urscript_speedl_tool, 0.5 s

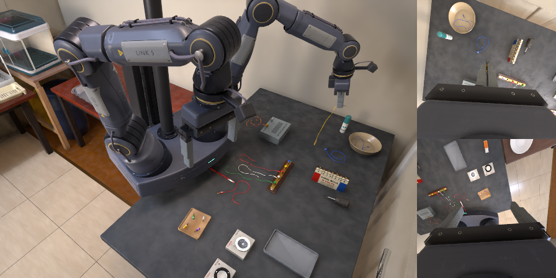R 10 396 410, 0 100 0, -77 0 -64, 110. L 503 585 849, 23 97 -3, -37 6 -93, 2. Base. Camera 882, 1 67 74, 100 -1 0

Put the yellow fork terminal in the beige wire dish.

speedl(in_tool([0.000, 0.000, 0.000, 0.00, 0.00, 0.00]), a=5) # right
rq_move(0) # right
speedl(in_tool([0.184, -0.133, 0.057, 0.10, 0.23, -0.26]), a=5) # left
rq_move(254) # left
set_base([0.000, 0.000, 0.000])
